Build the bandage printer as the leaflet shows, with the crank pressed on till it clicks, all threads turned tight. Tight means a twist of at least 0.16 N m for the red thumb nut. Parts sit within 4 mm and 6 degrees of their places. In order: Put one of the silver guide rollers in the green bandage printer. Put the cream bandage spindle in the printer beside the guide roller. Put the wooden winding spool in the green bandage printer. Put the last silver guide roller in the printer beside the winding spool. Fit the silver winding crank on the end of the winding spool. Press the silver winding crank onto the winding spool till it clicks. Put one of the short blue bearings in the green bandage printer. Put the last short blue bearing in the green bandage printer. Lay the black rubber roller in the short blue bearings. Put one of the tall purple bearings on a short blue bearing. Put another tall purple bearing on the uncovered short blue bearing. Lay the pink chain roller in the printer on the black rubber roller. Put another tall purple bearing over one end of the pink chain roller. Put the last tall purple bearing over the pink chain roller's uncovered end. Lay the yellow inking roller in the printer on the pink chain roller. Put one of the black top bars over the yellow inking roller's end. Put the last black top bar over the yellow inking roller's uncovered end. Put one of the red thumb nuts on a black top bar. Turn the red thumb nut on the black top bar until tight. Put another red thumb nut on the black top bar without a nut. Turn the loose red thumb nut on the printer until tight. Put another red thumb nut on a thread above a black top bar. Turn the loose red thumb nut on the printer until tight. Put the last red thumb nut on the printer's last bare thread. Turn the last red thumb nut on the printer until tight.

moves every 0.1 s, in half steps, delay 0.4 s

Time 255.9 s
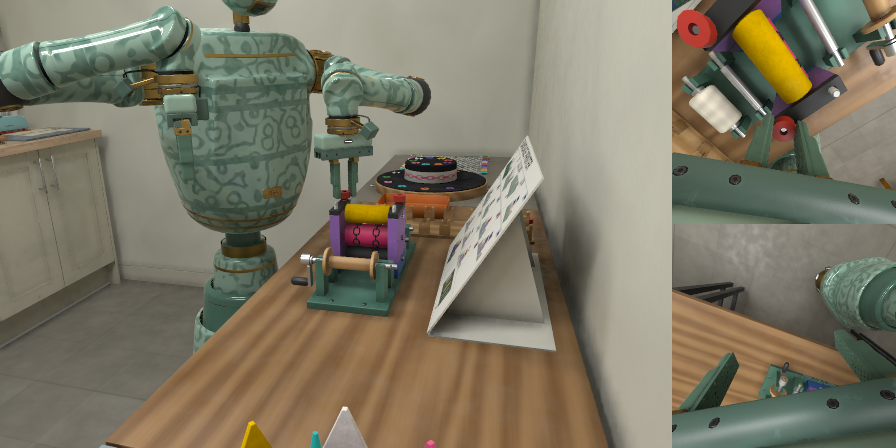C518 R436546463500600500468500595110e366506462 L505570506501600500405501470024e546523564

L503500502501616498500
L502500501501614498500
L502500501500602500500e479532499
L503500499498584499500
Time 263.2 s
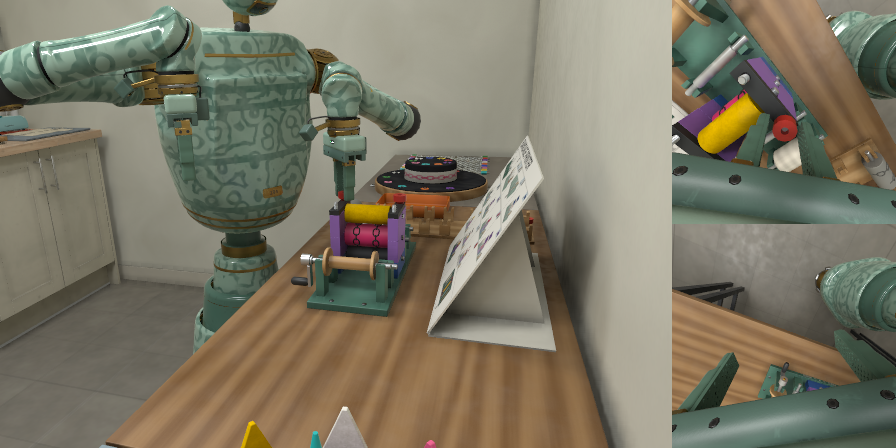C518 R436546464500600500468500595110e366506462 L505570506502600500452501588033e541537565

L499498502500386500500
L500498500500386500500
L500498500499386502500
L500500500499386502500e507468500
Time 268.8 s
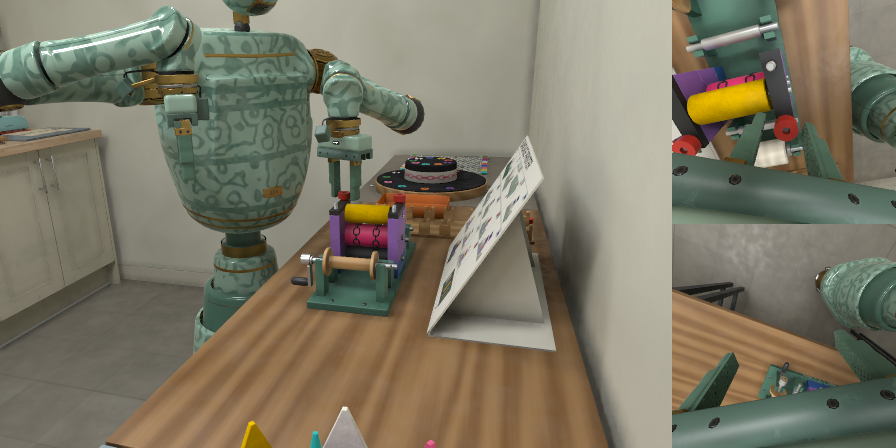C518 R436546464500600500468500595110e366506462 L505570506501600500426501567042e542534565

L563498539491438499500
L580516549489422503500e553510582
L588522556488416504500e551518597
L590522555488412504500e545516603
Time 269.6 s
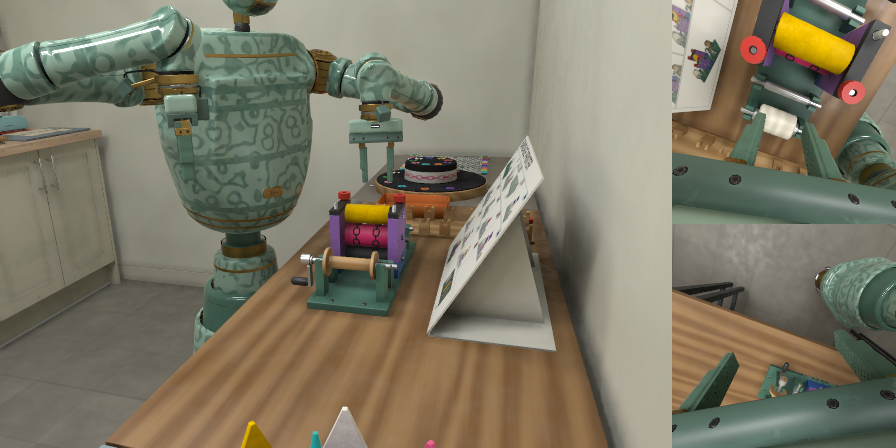C518 R436546464500600500468500595110e366506462 L525565518503600491400503504042e556528582

L590522555484412514500
L590522555483414516500
L590522555482414517500
L590522555483414520500
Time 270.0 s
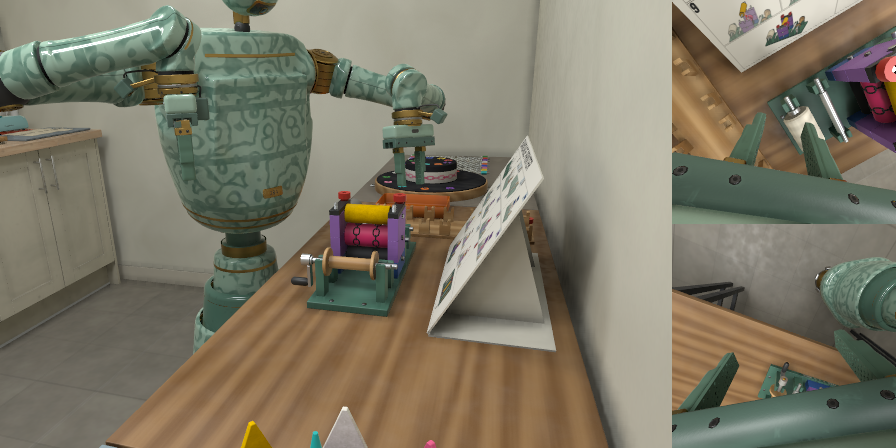C518 R436546464500600500468500595110e366506462 L545570530506598482419494442042e563530605

L590522555482414522500
L592522556481416524500
L591522558480416525500
L589522557479418527500
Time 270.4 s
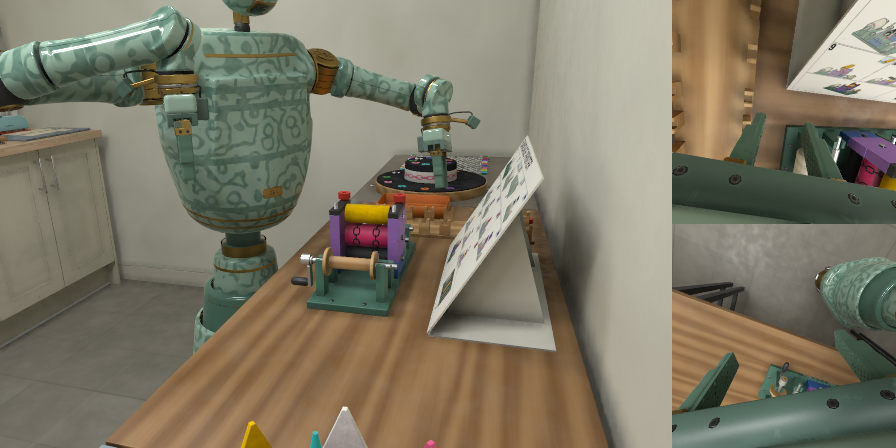C518 R436546464500600500468500595110e366506462 L562574541508596475465479409042e563530626

L590522555481418528500
L590522555480418530500
L590522555477420533500
L590522555478420536500
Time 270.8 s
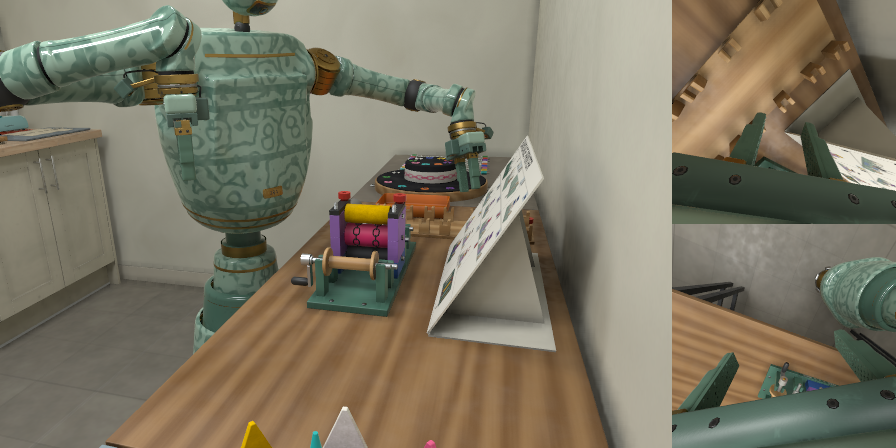C518 R436546464500600500468500595110e366506462 L584580554510593465538464415042e559528642

L590522555478420536500
L587522553479426534500
L580524549479432534500
L563528531485446528500
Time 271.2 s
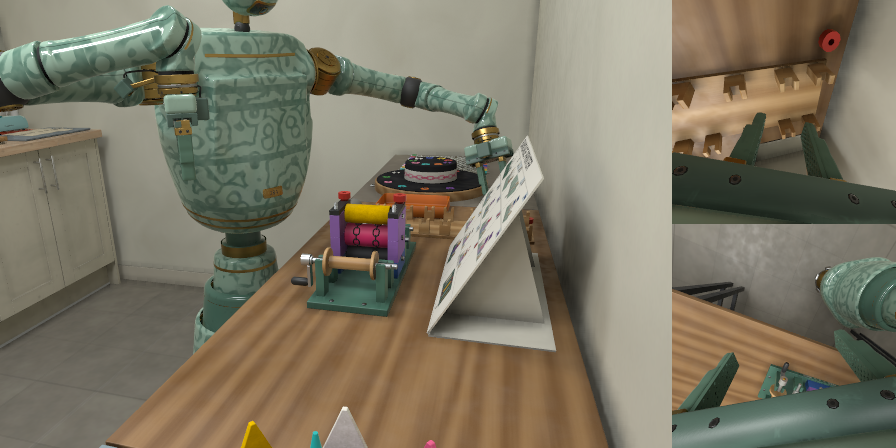C518 R436546464500600500468500595110e366506462 L603585566511590457586469459042e557526649

L541532509491468518500
L520526494496486507500
L506514494
hold
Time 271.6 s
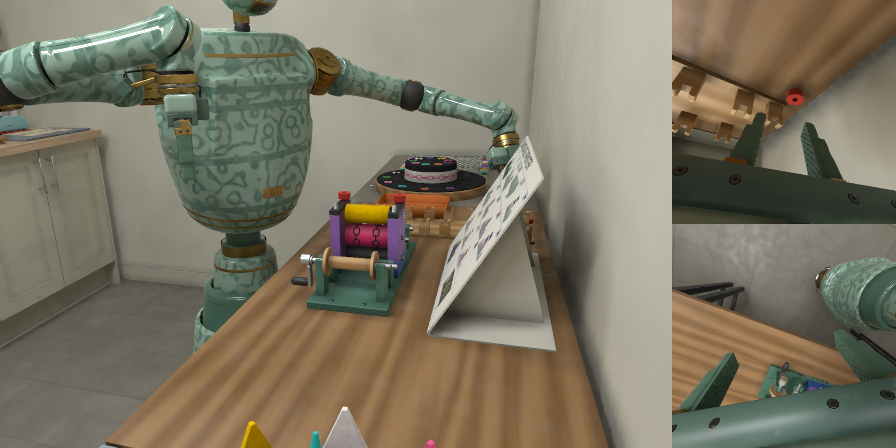C518 R436546464500600500468500595110e366506462 L621590578514586450599493514042e557528648

L499498502500500500500
hold
hold
L496514491
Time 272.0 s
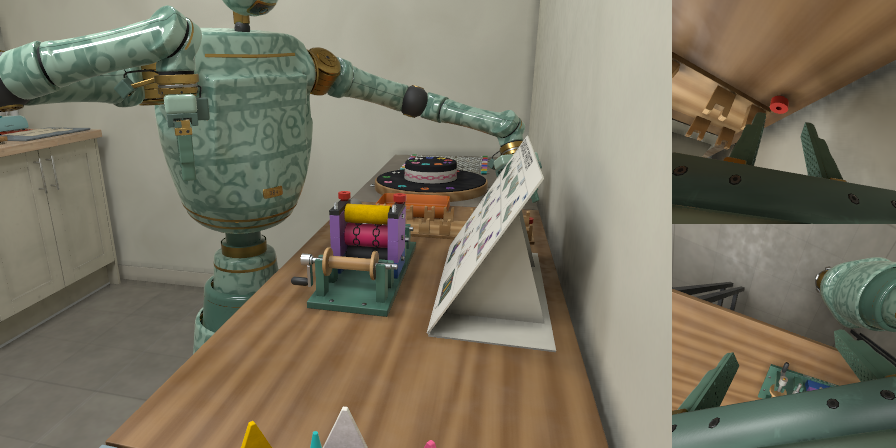C518 R436546464500600500468500595110e366506462 L626595577514585449597499524042e558532642

L494530482
L496542476
L498544476
L502536478
L503526483
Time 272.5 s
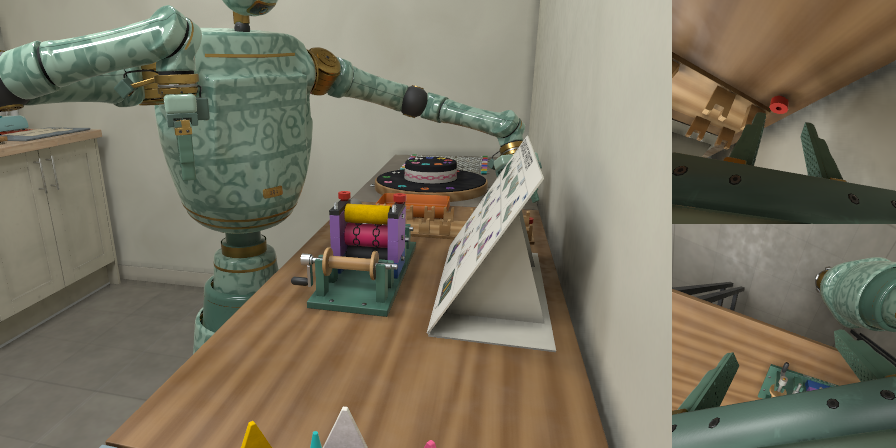C518 R436546464500600500468500595110e366506462 L625596577514585449597499524042e558533642

L502514492500498500500
hold
hold
hold
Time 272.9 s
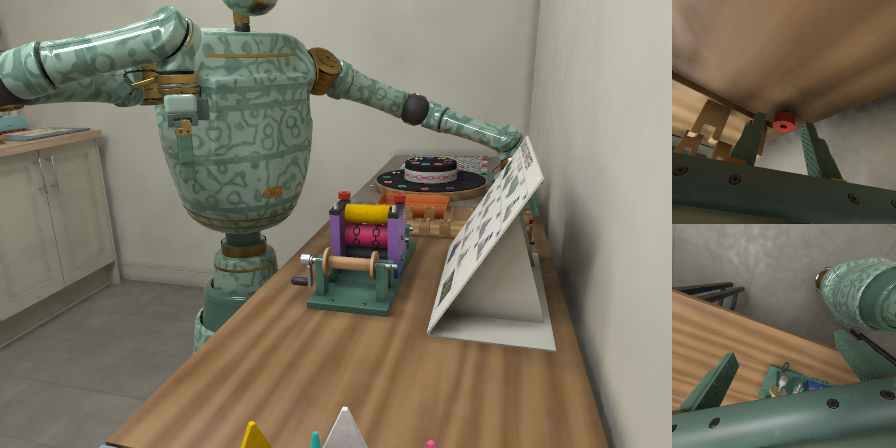C518 R436546464500600500468500595110e366506462 L625604572514585449597499524042e558538636

L500498500500500500479
hold
hold
hold
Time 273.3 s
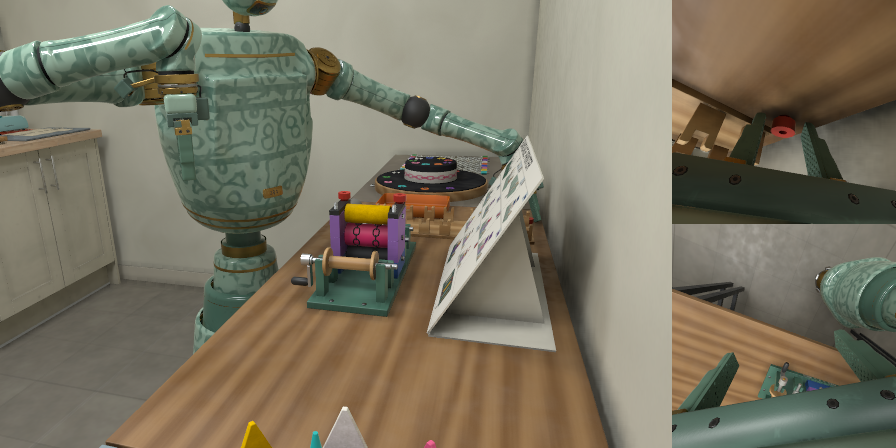C518 R436546464500600500468500595110e366506462 L626606571514585449597499525042e558539634

L497486501
L497466501500500500496
L498436499
L498410499
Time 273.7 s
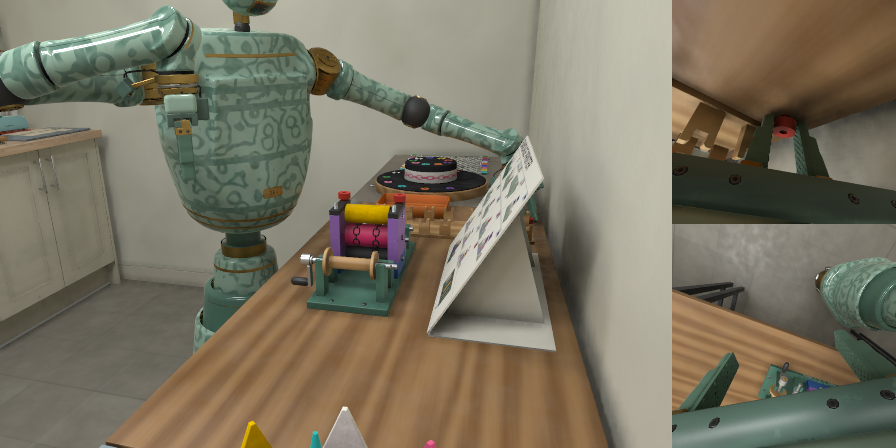C518 R436546464500600500468500595110e366506462 L626606571514585449597499525023e558539634

L492394498500500500500
L485390493500498500500
L478392489500496500500
L471394482502494501500
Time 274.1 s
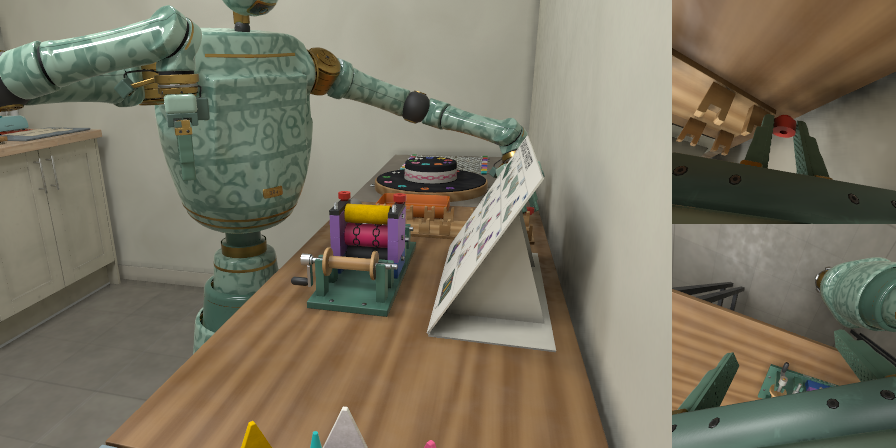C518 R436546464500600500468500595110e366506462 L625597570514585449597499525023e558536637

L461400476501492503500
L449408471502490504500
L435422465502486504500e502468508
L424438456503484502500
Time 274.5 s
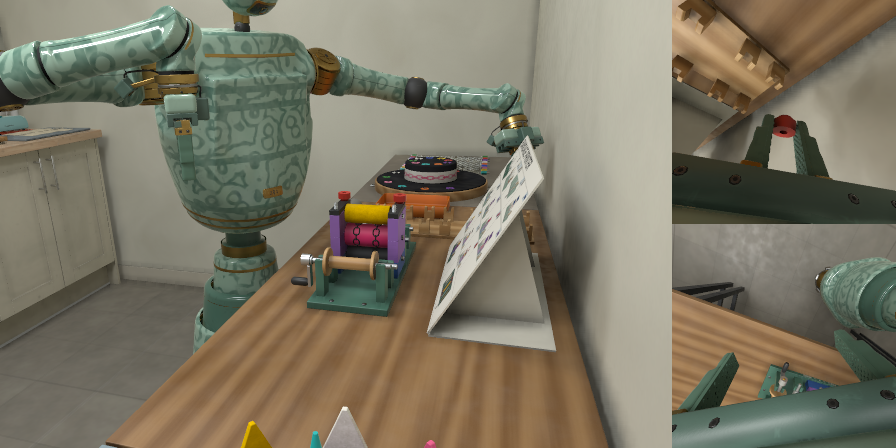C518 R436546464500600500468500595110e366506462 L622574569516585450596498528023e559526644

L415458451503482502500
L409476449502480504500
L406492447502480504500
L405502444502480504500
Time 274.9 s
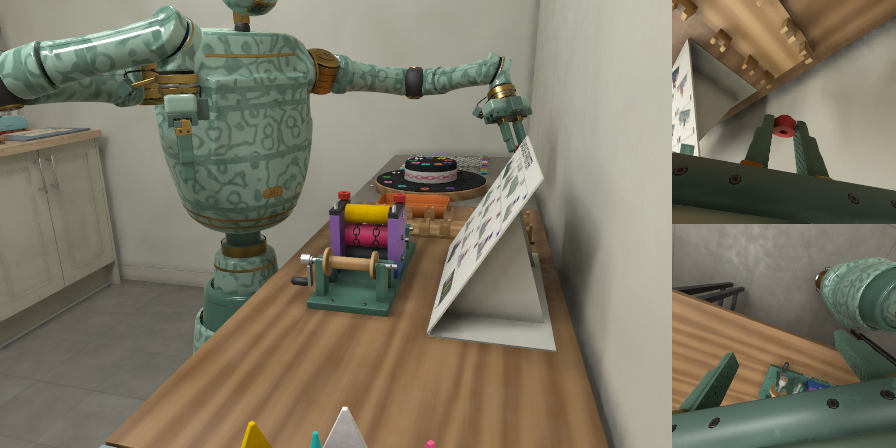C518 R436546464500600500468500595110e366506462 L610556562520586453593499537023e559519647

L407510445501478503500
L411510443502478501500
L413512440502478501500
L415510436502476501500
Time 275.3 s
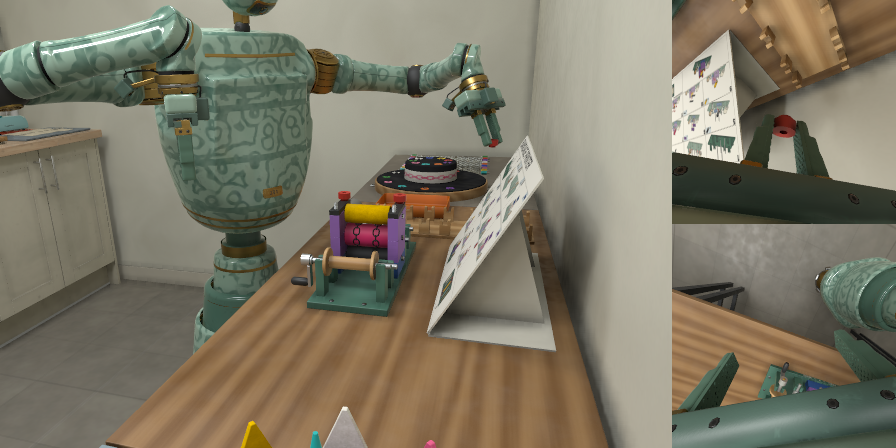C518 R436546464500600500468500595110e366506462 L591552551525588459587499550023e561518644

L417512433501474503500
L419512429500474500500
L424512425500474500500
L428510423500474500500
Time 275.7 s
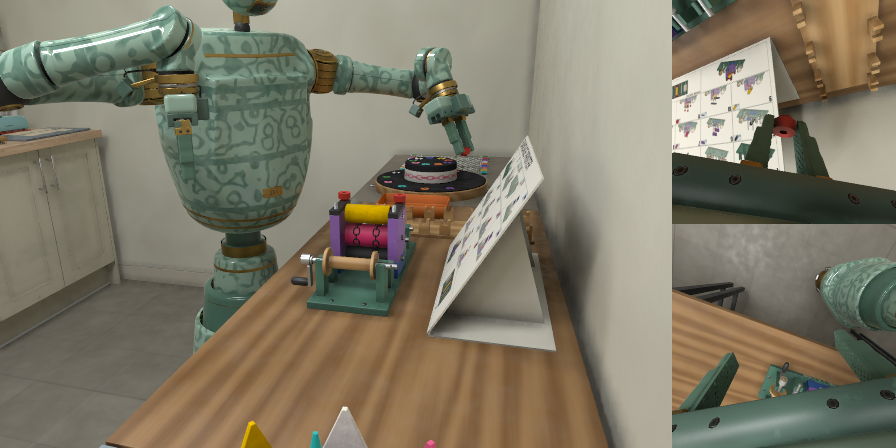C518 R436546464500600500468500595110e366506462 L572554538531588464577499564023e564520630

L430512420498472499500
L434512415497472498500
L440512414497472498500
L443512413497472498500
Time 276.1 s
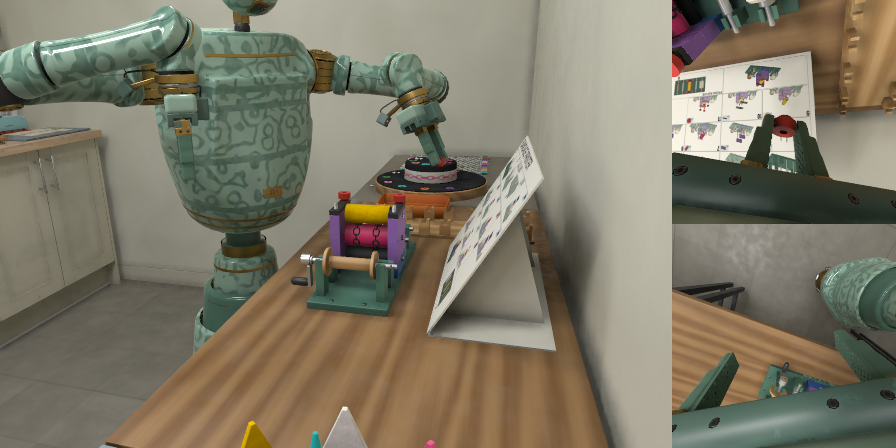C518 R436546464500600500468500595110e366506462 L556557522538588472564498577023e565521606

L444512412498472496500
L445512410496472495500
L450510420495476497500e422504417
L462508439495482497500
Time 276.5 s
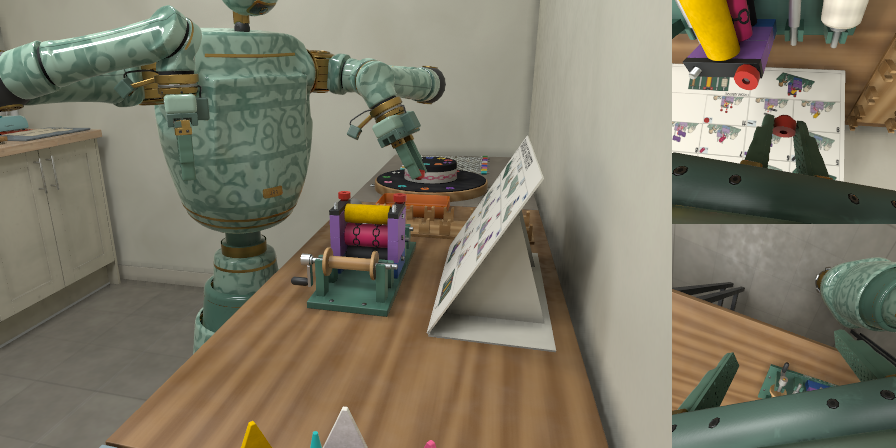C518 R436546464500600500468500595110e366506462 L542560504545587479546497589023e557517580

L477506465497490498500
L492502486497496501500
hold
hold
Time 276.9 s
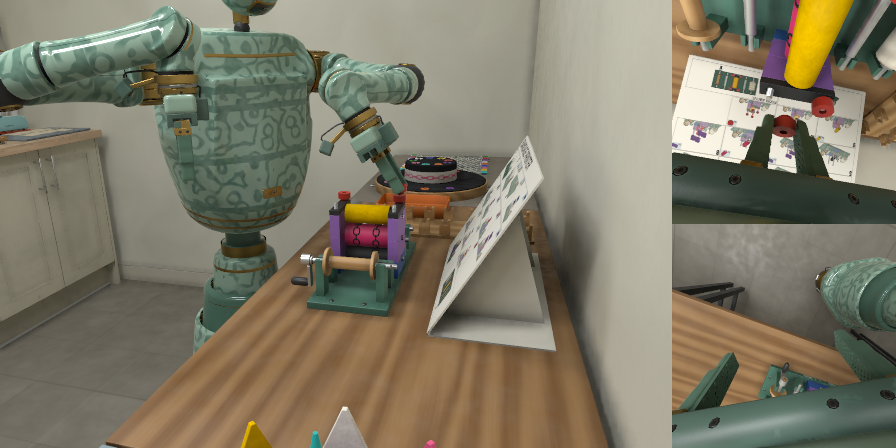C518 R436546463500600500468500595110e366506462 L531562486551585487528498596023e541515558

hold
L497508501
L497516501
L500518500
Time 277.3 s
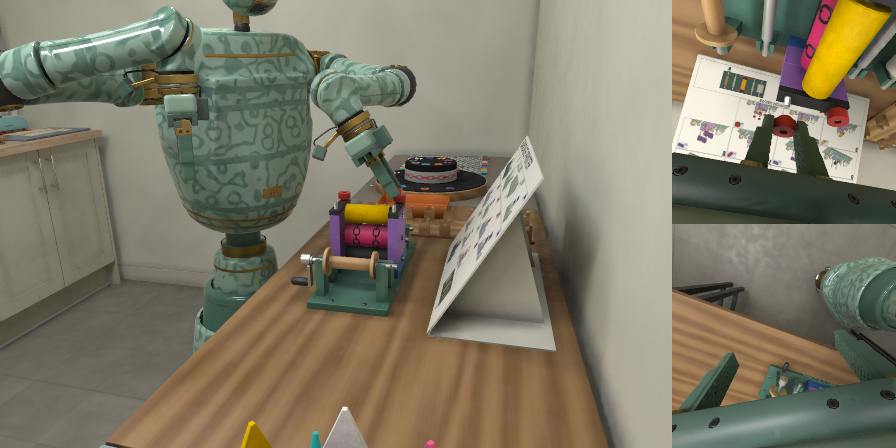C518 R436546464500600500468500595110e366506462 L530563483552584487525499597023e535516553

L502516501498500499500
L499518502
L499518502
hold
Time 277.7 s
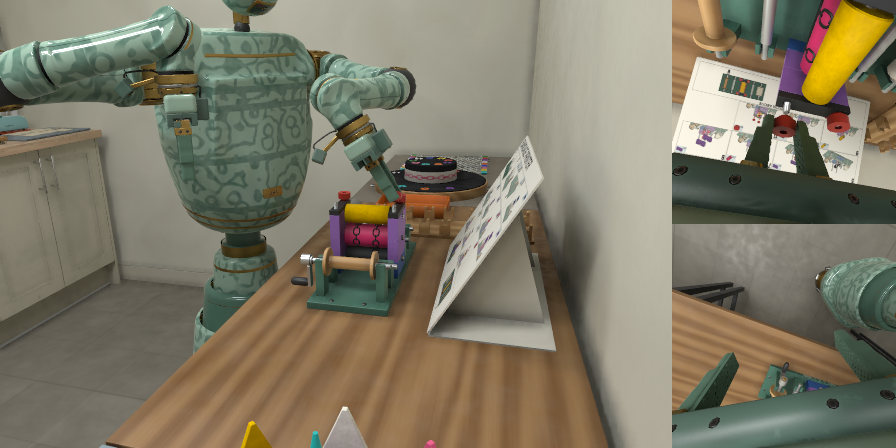C518 R436546464500600500468500595110e366506462 L529564483552584487525499597023e535517553

hold
hold
hold
L502500501500498500512
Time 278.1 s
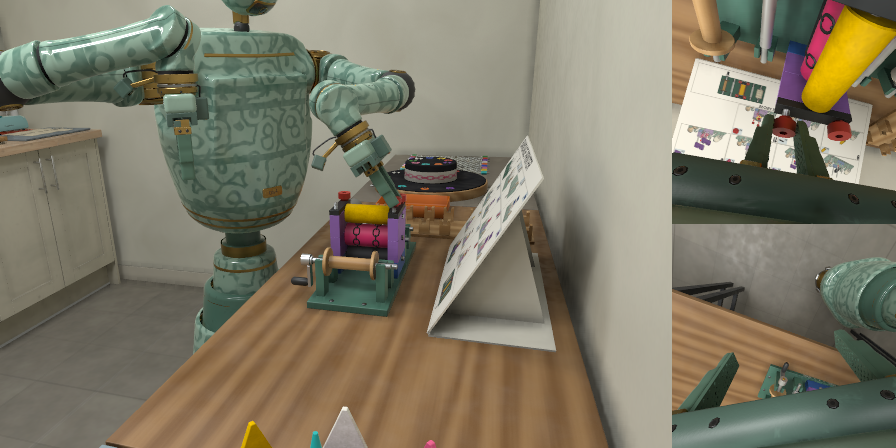C518 R436546464500600500468500595110e366506462 L529568483553584486525500597024e535519554

hold
L502500501500500500500
L500500500
L500500500499498502500
L499498502497488512500
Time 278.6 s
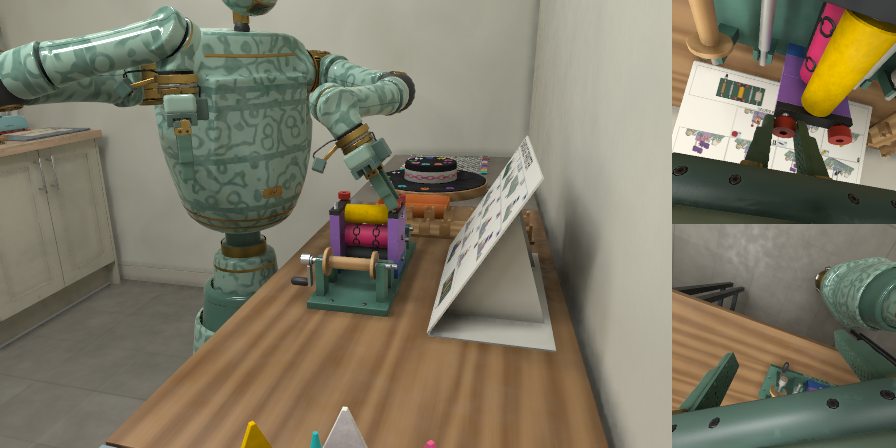C518 R436546464500600500468500595110e366506462 L529568483553584487525500597023e535520553

L497498501493476526500
L497498501490462539500
L499500502492450547500
L499498502496444549500
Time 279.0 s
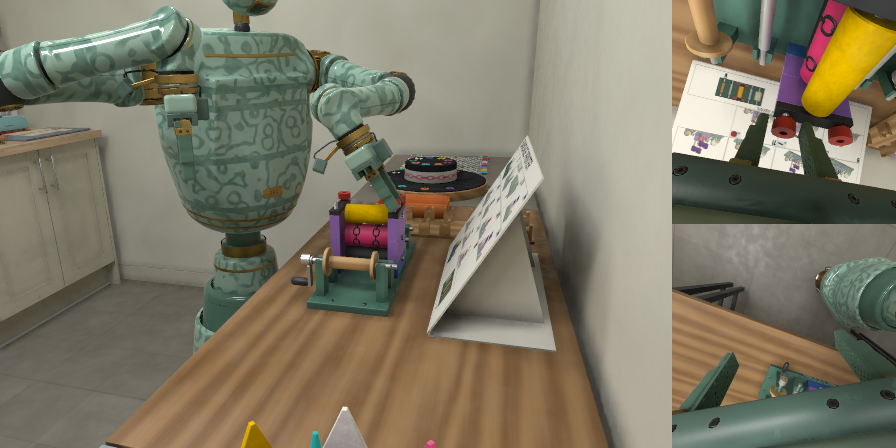C518 R436546464500600500468500595110e366506462 L530569483552584487524500597035e535520553

L497498501499444548500
L497498501501452540500
L497498501503464530500
L497498501504480516500
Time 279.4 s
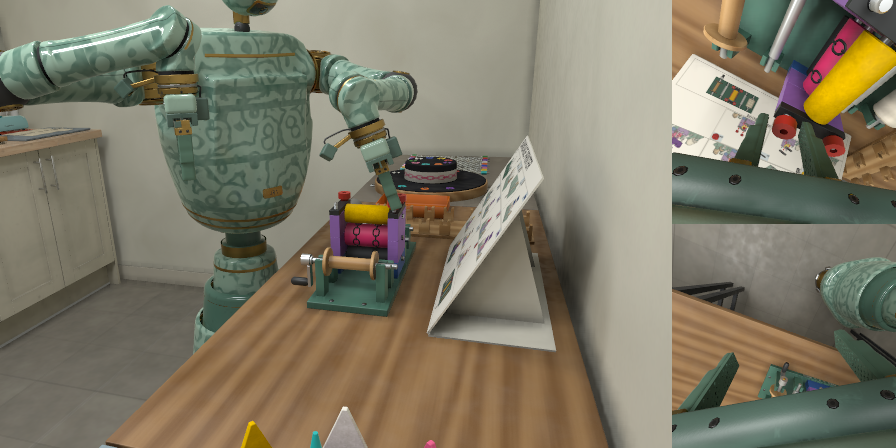C518 R436546464500600500468500595110e366506462 L529569483535593492502508600035e536519555

hold
hold
hold
L502500501498504499485
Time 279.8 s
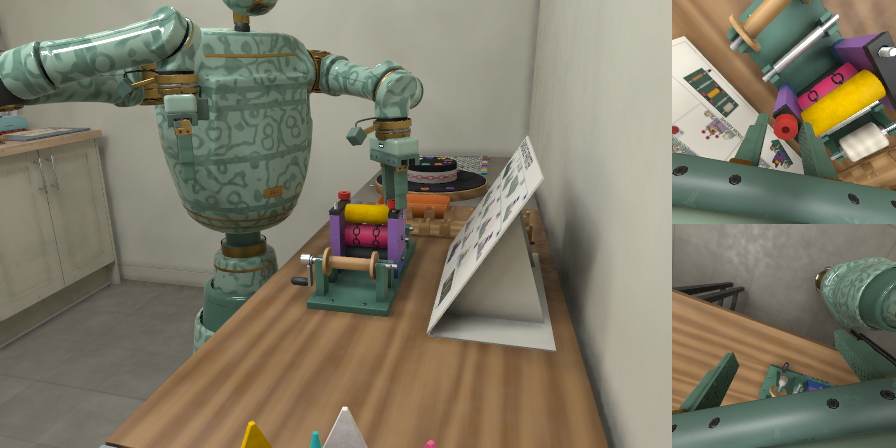C518 R436546464500600500468500595110e366506462 L529568483503600500460501592035e537519555

L502500501500514500500
L500500500500540500500
L501500498500570500500
L501500498498594499500
